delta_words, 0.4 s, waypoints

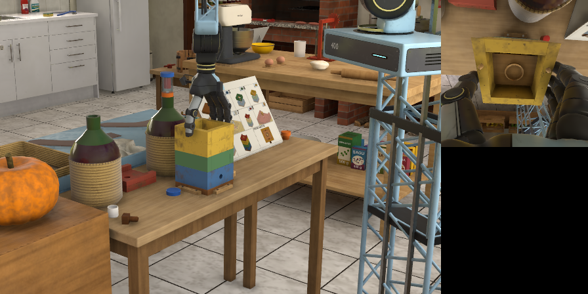R -45 539 2089, -1 100 0, 60 0 80, 139, tips 0 -83 176, 30 80 178, 0 79 178, -30 79 178. Base. Camera 752, 0 28 96, 100 -1 0

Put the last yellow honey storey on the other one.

R up 29 tipaway 0 open 13t500492500i500508500m500508500r500508500 B500500500
